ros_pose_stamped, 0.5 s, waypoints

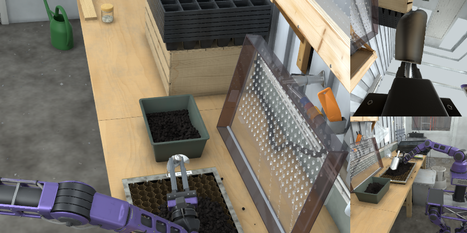R 638 62 229, 4 90 43, -99 10 -10, 17. Camera 337 -1166 1320, 19 78 -59, 98 -21 3
pose: {position: {x: 0.6375, y: 0.0616, z: 0.2291}, orientation: {x: -0.390, y: 0.365, z: 0.548, w: 0.644}}
gripper: {position: 0.0168}

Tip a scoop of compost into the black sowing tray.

pose: {position: {x: 0.6245, y: 0.0894, z: 0.2315}, orientation: {x: -0.444, y: 0.323, z: 0.537, w: 0.641}}
gripper: {position: 0.0000}
